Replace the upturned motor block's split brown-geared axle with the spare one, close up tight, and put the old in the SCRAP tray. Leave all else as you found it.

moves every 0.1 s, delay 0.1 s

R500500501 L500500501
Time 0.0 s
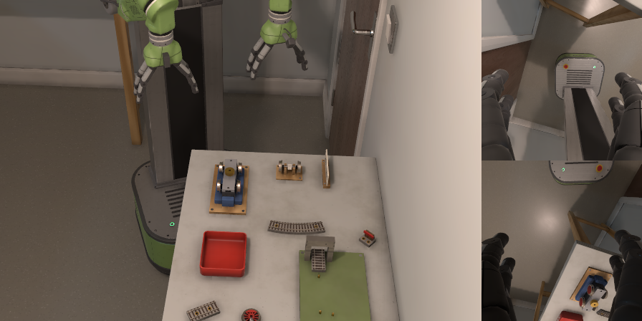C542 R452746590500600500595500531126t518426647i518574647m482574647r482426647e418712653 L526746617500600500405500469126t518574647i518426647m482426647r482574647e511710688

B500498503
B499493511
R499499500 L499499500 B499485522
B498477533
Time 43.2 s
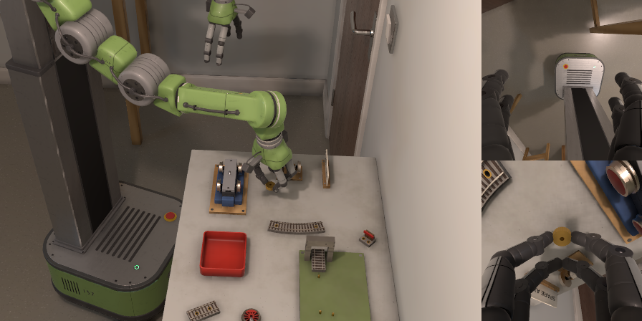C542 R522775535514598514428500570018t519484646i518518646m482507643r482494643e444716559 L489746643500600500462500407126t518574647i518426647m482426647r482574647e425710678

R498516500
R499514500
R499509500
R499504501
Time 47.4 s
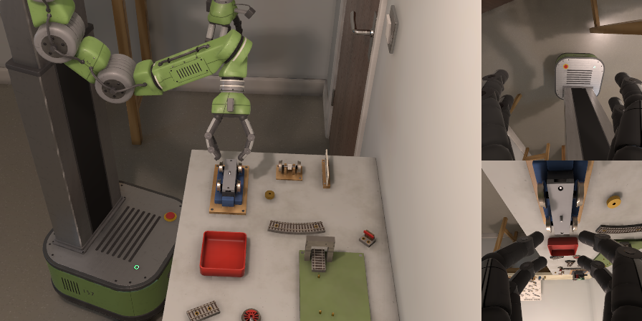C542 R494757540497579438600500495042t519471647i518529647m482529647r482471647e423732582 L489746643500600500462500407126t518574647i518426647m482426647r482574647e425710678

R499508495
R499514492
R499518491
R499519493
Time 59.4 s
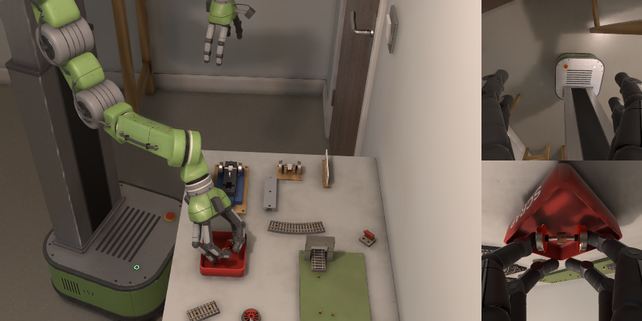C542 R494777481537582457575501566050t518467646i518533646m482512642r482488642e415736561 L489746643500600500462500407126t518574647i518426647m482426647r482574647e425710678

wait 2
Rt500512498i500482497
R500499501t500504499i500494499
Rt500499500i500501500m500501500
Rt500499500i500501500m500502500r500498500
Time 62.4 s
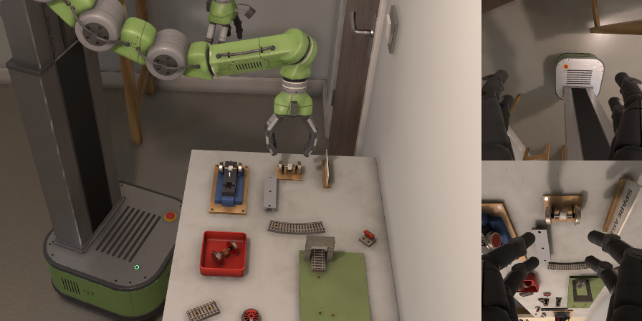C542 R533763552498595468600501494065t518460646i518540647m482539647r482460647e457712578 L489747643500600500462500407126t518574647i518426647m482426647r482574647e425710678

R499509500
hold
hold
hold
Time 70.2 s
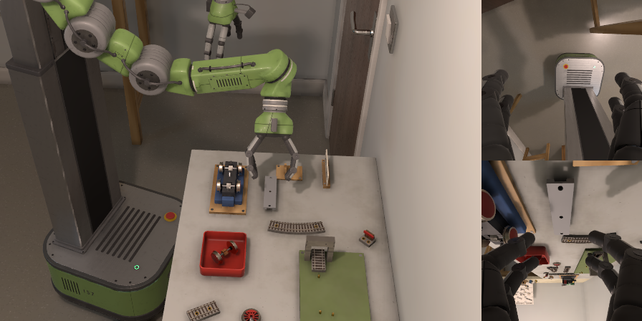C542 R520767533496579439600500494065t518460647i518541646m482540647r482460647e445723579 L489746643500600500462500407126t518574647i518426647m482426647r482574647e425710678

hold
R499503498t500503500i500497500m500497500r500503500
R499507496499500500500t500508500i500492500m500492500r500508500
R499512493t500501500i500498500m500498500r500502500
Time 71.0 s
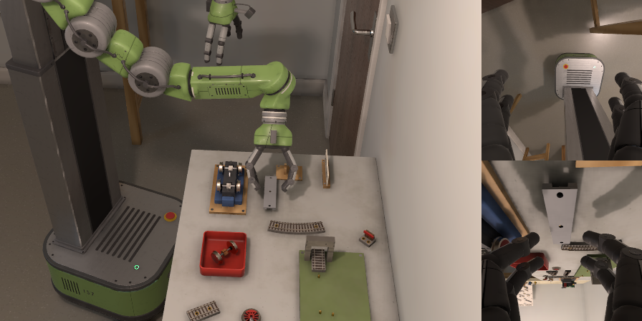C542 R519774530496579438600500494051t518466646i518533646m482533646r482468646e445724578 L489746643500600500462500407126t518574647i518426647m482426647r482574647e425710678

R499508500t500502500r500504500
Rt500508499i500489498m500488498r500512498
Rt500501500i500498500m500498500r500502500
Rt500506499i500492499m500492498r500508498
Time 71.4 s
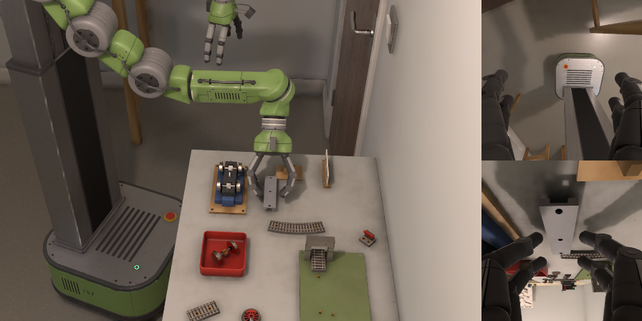C542 R520778529496579438600500494041t518471646i518528646m482527646r482473646e445724577 L489746643500600500462500407126t518574647i518426647m482426647r482574647e425710678

Rt500498501i500504501m500505501r500495501
Rt500501501i500500501m500499501r500501501
Rt500505501i500495501m500498501r500503501
Rt500511500i500490500m500491500r500509500
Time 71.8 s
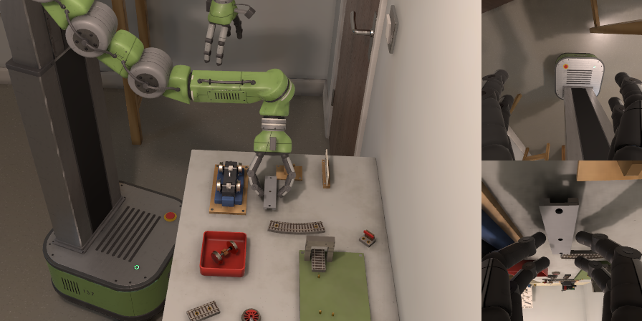C542 R520778529497579438600500494037t518473647i518526646m482525646r482475646e445724577 L489746643500600500462500407126t518574647i518426647m482426647r482574647e425710678

Rt500505500i500495500m500495500r500505500
Rt500500499i500501500m500495500r500505500
Rt500504498i500494498m500497499r500503499
Rt500510497i500488496m500492497r500509497
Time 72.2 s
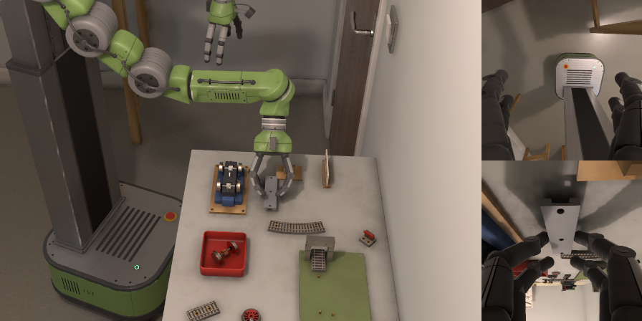C542 R520778530497579438600500494028t518478647i518522647m482518646r482482647e445724577 L489746643500600500462500407126t518574647i518426647m482426647r482574647e425710678

Rt500513496i500482494m500487494r500514494
Rt500513496i500481493m500488495
R499496500
R499491500r500503499
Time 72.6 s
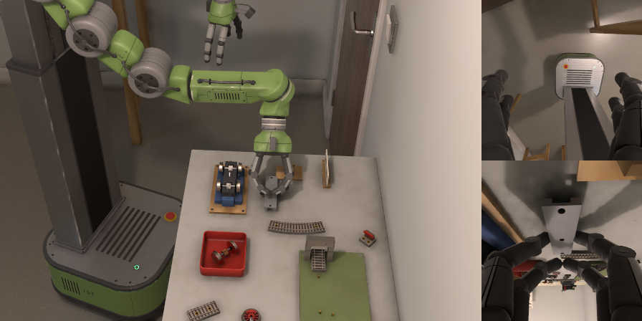C542 R520778529497579438600500494025t518480646i518521646m482507642r482494642e445724577 L489746643500600500462500407126t518574647i518426647m482426647r482574647e425710678

R499482500m500497499
R497474501
R491466502
R481464504
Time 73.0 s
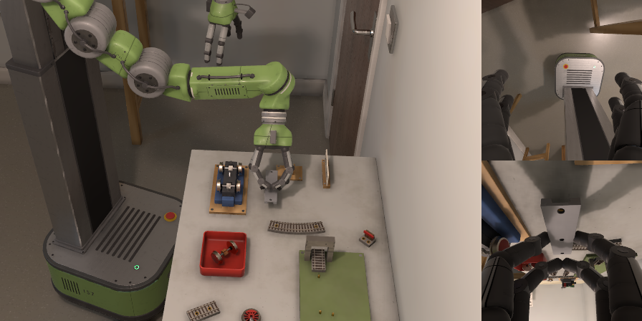C542 R519771530497579438600499494025t518480647i518521646m482507642r482494642e444724578 L489746643500600500462500407126t518574647i518426647m482426647r482574647e425710678

R468475508
R457491511
R455500511
R461502509
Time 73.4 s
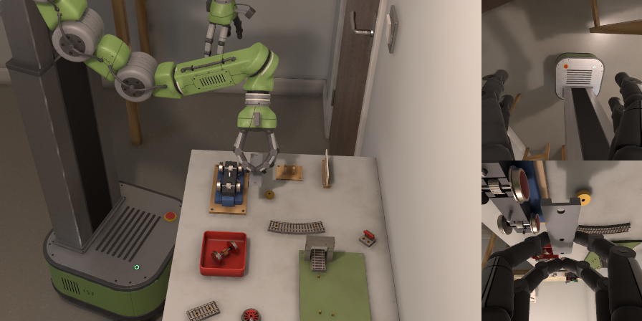C542 R507762533498579439600499495025t518480647i518521646m482507642r482494642e434729579 L489747643500600500462500407126t518574647i518426647m482426647r482574647e425710678

R472503506
R482502504
R491501502
R496500501
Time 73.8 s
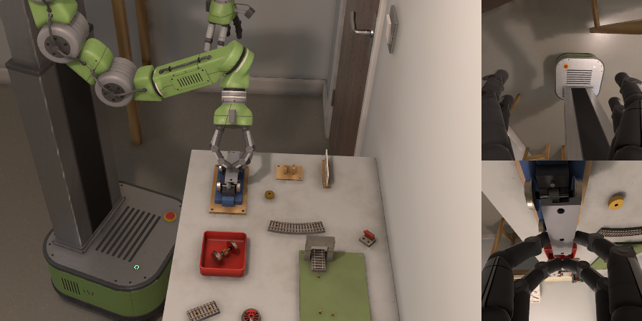C542 R495762536497579438600499495025t518480647i518521646m482507642r482494642e423734581 L489746643500600500462500407126t518574647i518426647m482426647r482574647e425710677

hold
hold
R499503500501500500500
R498506500
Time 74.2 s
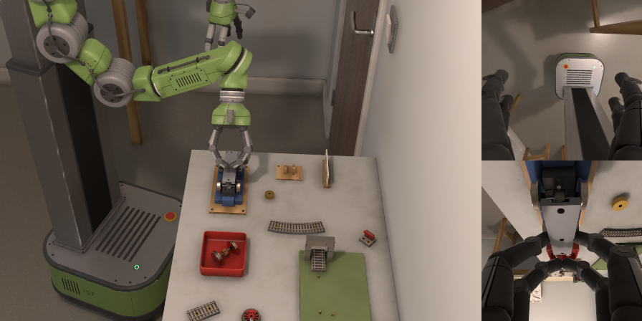C542 R494763536497579438600500494025t518480647i518521646m482507642r482494642e422734581 L489746643500600500462500407126t518574647i518426647m482426647r482574647e425710677

R498507499
R498507500
R499506500
R499506500
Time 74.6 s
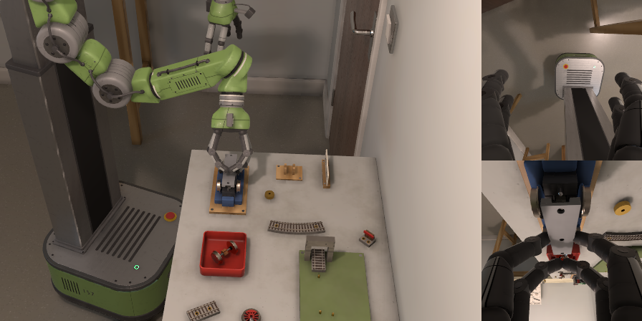C542 R494765536497579439600500494025t518480647i518521646m482507642r482494642e422735581 L489746643500600500462500407126t518574647i518426647m482426647r482574647e425710678

R499505500
R499505500
R499505500
R499504501
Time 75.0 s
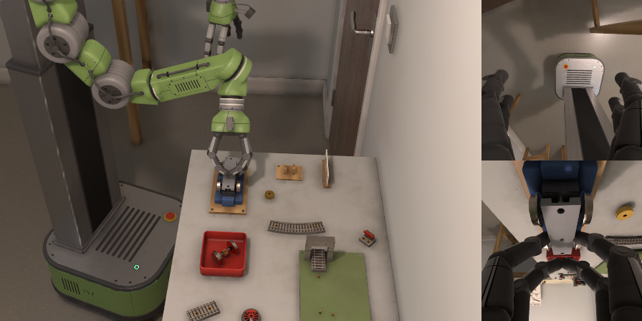C542 R494768536497579439600500494025t518480647i518521646m482507642r482494642e421735581 L489746643500600500462500407126t518574647i518426647m482426647r482574647e425710678

R499502501
hold
hold
Rt500509497i500486495m500498499r500502499
R499500500500499500500t500503499i500495499m500499500r500501500
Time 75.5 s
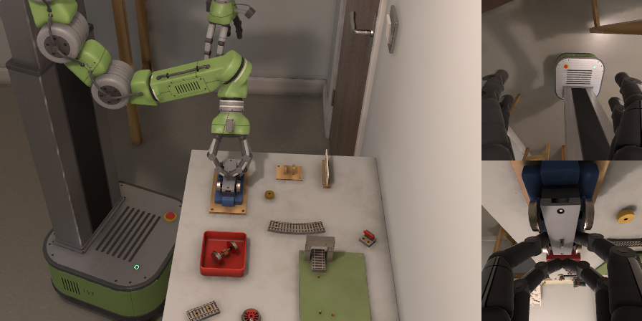C542 R494769536497579439600500494025t518480647i518521646m482507642r482494642e421736581 L489746643500600500462500407126t518574647i518426647m482426647r482574647e425710678

Rt500499500i500501500m500501500r500499500
Rt500499500m500501500
Rt500498500i500502500m500502500r500498500
R499499500t500498500i500502500m500503500r500497500
R499495500t500495500i500505500m500509501r500491501
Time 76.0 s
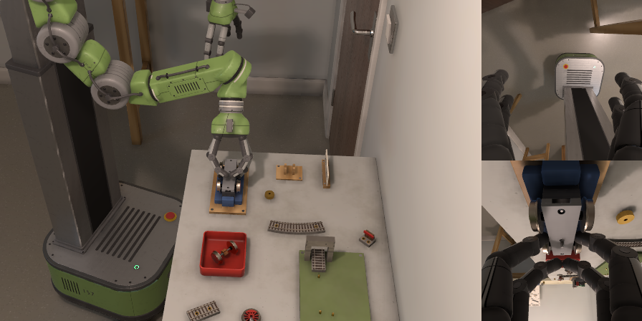C542 R494770536497579439600500495030t518478647i518523647m482509642r482492642e420736581 L489746643500600500462500407126t518574647i518426647m482426647r482574647e425710677

R499488500i500505500m500513503r500486503
R500478499501498499500i500503500m500513504r500486504
R502472499502493500500i500501500m500510503r500490503
R508477498504480501500i500499500r500494502
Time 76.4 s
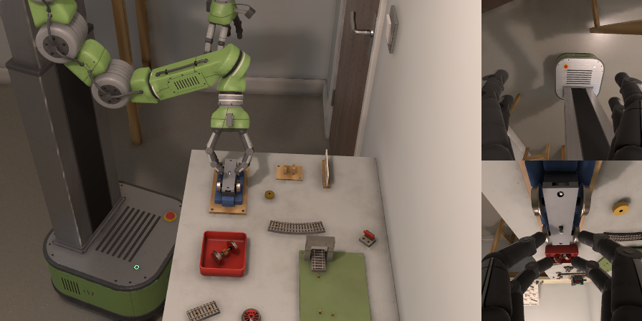C542 R494763535499580440600499498039t518473647i518528647m482522646r482478646e421735581 L489746643500600500462500407126t518574647i518426647m482426647r482574647e425710677

R513487496506466501500m500503501
R516495495507459502500m500502500r500498500
R517499495507458503500
R518501496507458504500m500501500
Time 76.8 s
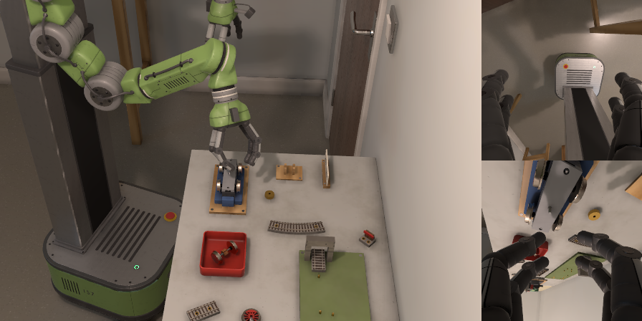C542 R501759534524585453589500545038t518473647i518527647m482526646r482474647e417736579 L489746643500600500462500407126t518574647i518426647m482426647r482574647e425710678

R518502497506457504500
R518502498505457505500
R517502499505457506500
R517501500503457507500
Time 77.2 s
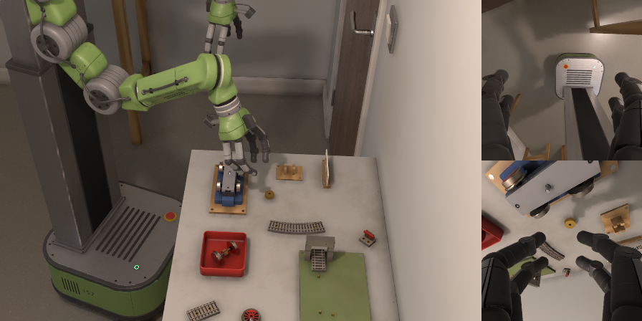C542 R509760534538590481546500589038t518473647i518527647m482527646r482473647e419734573 L489746643500600500462500407126t518574647i518426647m482426647r482574647e425710677

R516502500502457508500
R516502500500457508500
R516501501499457507500
R514501502498457507500
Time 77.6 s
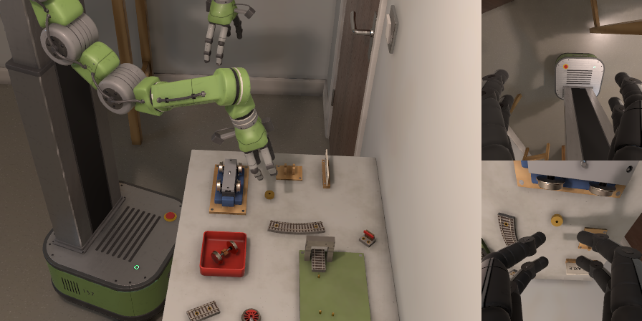C542 R517761534531595505484500599038t518473647i518527647m482527647r482473647e430727565 L489746643500600500462500407126t518574647i518426647m482426647r482574647e425710678

R513503502497459507500
R510512502497465505500
R507521501497473504500
R503523501498485502500
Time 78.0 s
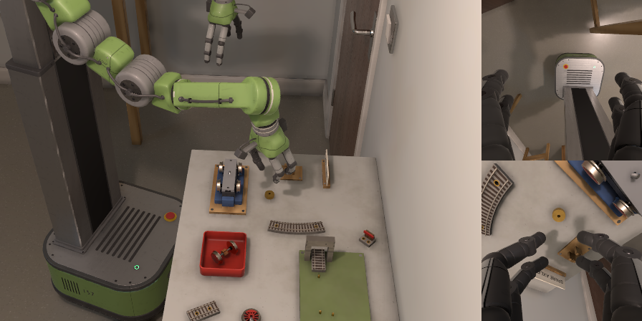C542 R522765535516598516435498576038t518473647i518527647m482527647r482473647e442717559 L489746643500600500462500407126t518574647i518426647m482426647r482574647e425710678

R501517501
R499509500499500499500
R498503500
hold
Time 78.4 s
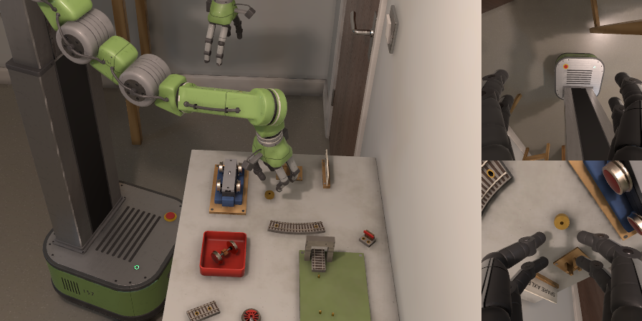C542 R522772535513598515428499570038t518473647i518527647m482527647r482473647e444716559 L489746643500600500462500407126t518574647i518426647m482426647r482574647e425710678

hold
R499502501
R499506501
R499511500500500499500
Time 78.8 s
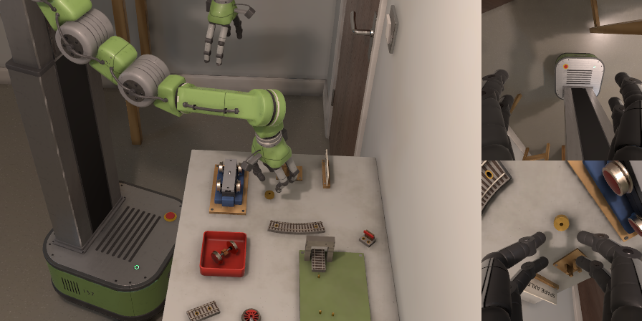C542 R522773535514598515428499570038t518473647i518527647m482527647r482473647e444717559 L489746643500600500462500407126t518574647i518426647m482426647r482574647e425710678

R498514500
R498515501
R499513501
R499510501
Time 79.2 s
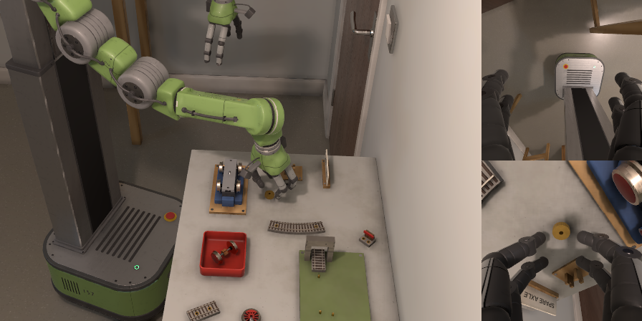C542 R522779535514598515428500570038t518473647i518527647m482527647r482473647e443718559 L489746643500600500462500407126t518574647i518426647m482426647r482574647e425710678

R499506500
R499503500
hold
hold
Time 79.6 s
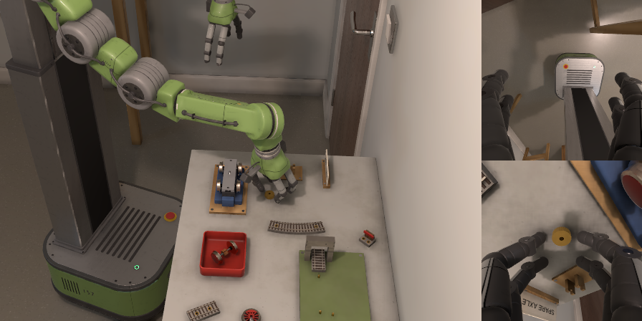C542 R522782535514598515428500570038t518473647i518527647m482527647r482473647e443719559 L489746643500600500462500407126t518574647i518426647m482426647r482574647e425710678

hold
Rt500506500i500494500m500495500r500505500
Rt500512500i500489500m500489500r500511500
Rt500512500i500488500m500488500r500512500
Rt500504499i500494499m500494499r500506499
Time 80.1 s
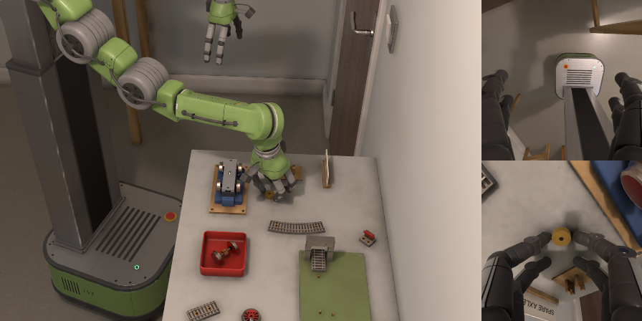C542 R522781535514598515428500570023t518481647i518520647m482520647r482480647e443719559 L489746643500600500462500407126t518574647i518426647m482426647r482574647e425710678

Rt500506497i500490496m500491497r500508497
Ri500489496m500493497r500507497
R499496500t500508497i500489496m500493497r500507497
R499491500m500496499r500504499
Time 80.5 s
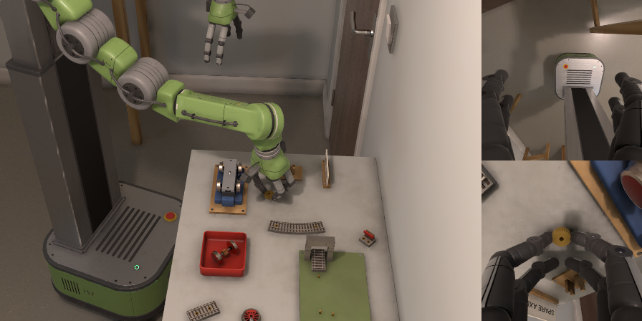C542 R522782535514598515428500570019t518483646i518518646m482510644r482489644e443719559 L489746643500600500462500407126t518574647i518426647m482426647r482574647e425710678

R499482501
R499471501
R497460502500495500500t500505498i500494498m500504501r500497501
R492454503500486500500t500506499i500492498m500503501r500498501
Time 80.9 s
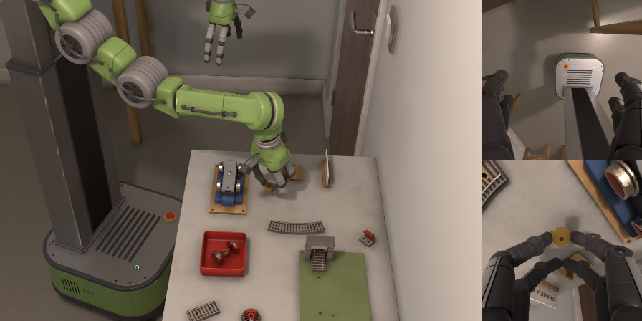C542 R522772535515598515428500569019t518483646i518518646m482508643r482492643e443718559 L489746643500600500462500407126t518574647i518426647m482426647r482574647e425710678

R486462505500474500500t500507498i500491497m500501500r500499500
R481479506500463500500i500489496m500498499r500502499
R477494507500456501500t500508497i500487496m500496499r500504499
R476499506500454501500t500509496i500486495m500495498r500504498
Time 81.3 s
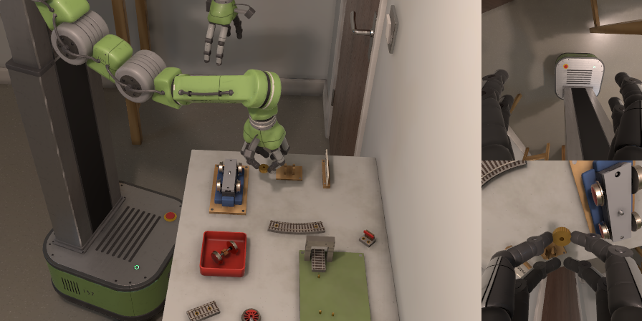C542 R515760537508598519406501534019t518483647i518518646m482509643r482491643e443714559 L489746643500600500462500407126t518574647i518426647m482426647r482574647e425710678

R476499505500454501500t500510496
R475499505501454500500i500486495r500503499
R476499504501454500500
R476499503500454500500
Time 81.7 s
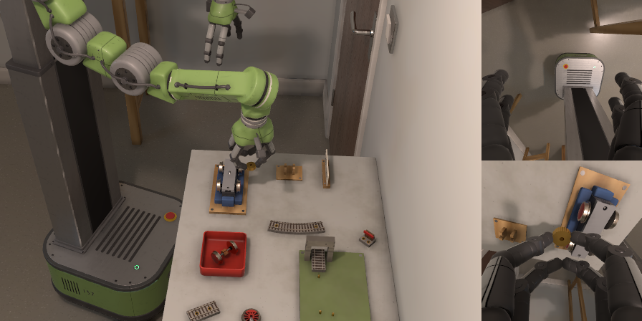C542 R505760539494598520405501468018t518483646i518518646m482507643r482493643e440709560 L489746643500600500462500407126t518574647i518426647m482426647r482574647e425710678

R477498502500454501500
R477499501500454501500
R479499500500456500500
R481501500500461500500
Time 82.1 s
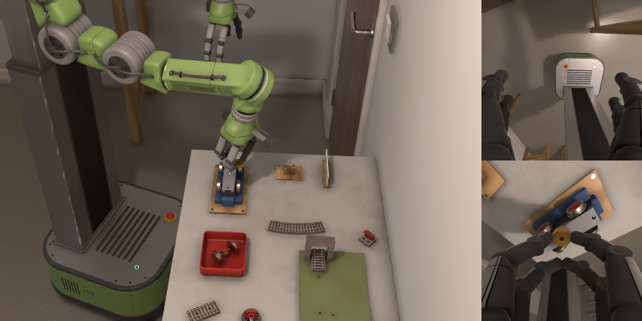C542 R495760540483598512446500416018t518483646i518518646m482507643r482493643e436704563 L489746643500600500462500407126t518574647i518426647m482426647r482574647e425710678

R486503500500470500500
R491507500500482501500e495490504 Le501501500
R496508500500491501500t500508497i500488496m500499500r500500499
Rt500505499i500492498m500504502r500496502
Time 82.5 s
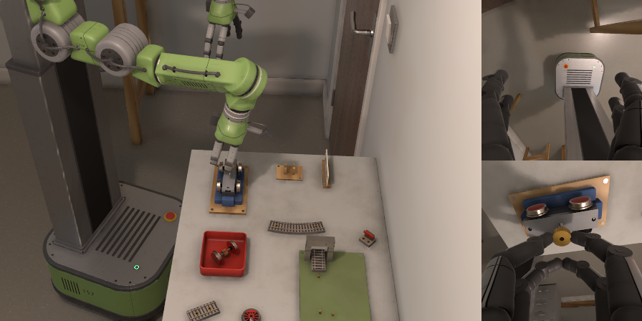C542 R490762539479598504481500402018t518483646i518518646m482507643r482493643e432701567 L489746643500600500462500407126t518574647i518426647m482426647r482574647e425710678

Rt500504499i500493498m500505502r500495502
hold
hold
R499502501500500499500
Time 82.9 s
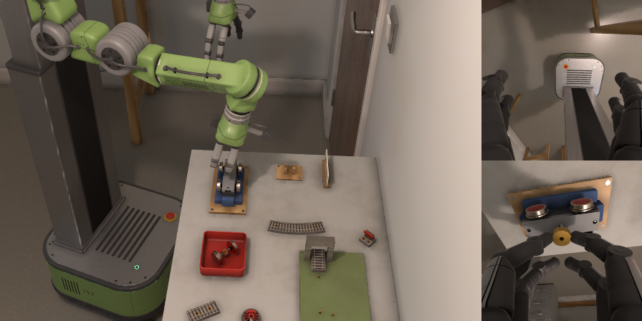C542 R490763539479598504482500402019t518483647i518518647m482511645r482489645e432700567 L489746643500600500462500407126t518574647i518426647m482426647r482574647e425710677

R499504501
R499505500499500499500
R499504500
R499504501
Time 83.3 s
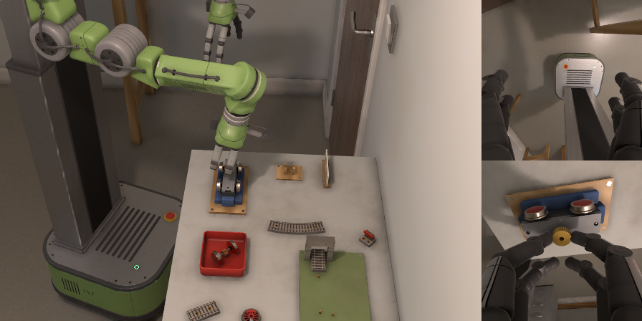C542 R490765539480598503482500402019t518483647i518518647m482512645r482489645e432701567 L489746643500600500462500407126t518574647i518426647m482426647r482574647e425710678

R499504501
R499503500
R499503500
hold
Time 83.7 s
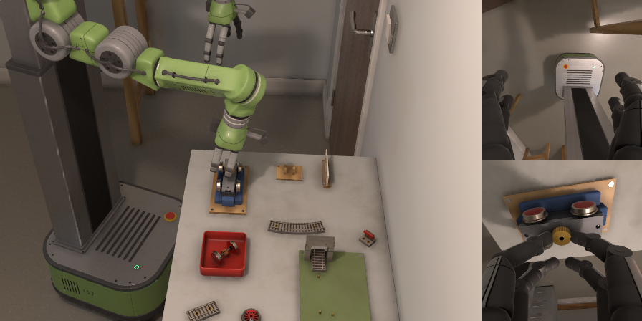C542 R490766539480598503482500402019t518483647i518518647m482512645r482489645e431703567 L489746643500600500462500407126t518574647i518426647m482426647r482574647e425710677

hold
Rt500505498m500499500r500501500
hold
R499499500500501500500
R499499501500507500500
R500499502500516500500
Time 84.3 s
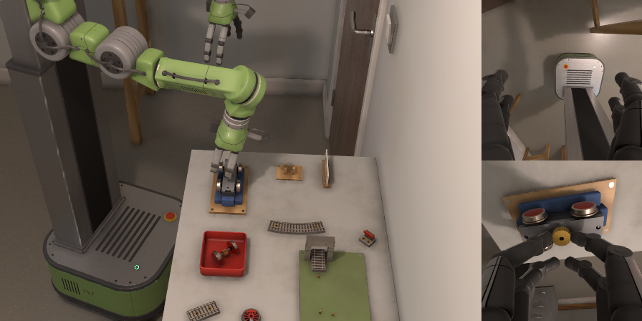C542 R490767539480598504481500402019t518483647i518518647m482511645r482489645e431703567 L489746643500600500462500407126t518574647i518426647m482426647r482574647e425710678

R501500504500528500500
R501499505500540500500
R502499505500549500500t500506498i500492497
R504500505500555500500t500507498i500490497m500498499r500502499
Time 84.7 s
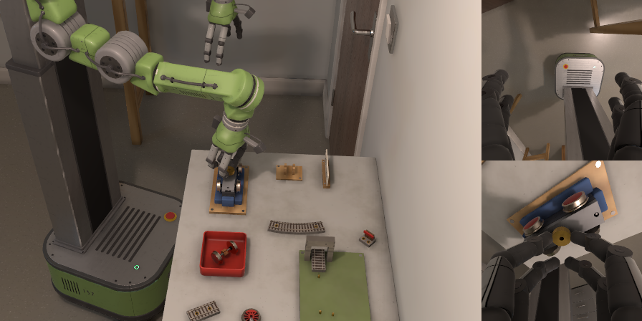C542 R491767541484598512439500421019t518483647i518518647m482511645r482490645e431705566 L489746643500600500462500407126t518574647i518426647m482426647r482574647e425710678

R505499504500557499500t500508497i500489496m500497498r500503498
R505499502500557500500t500508497i500488496m500496498r500504498
R506500501500558500500t500509497i500486495m500496498r500504498
R506500500500558500500i500486495m500496499
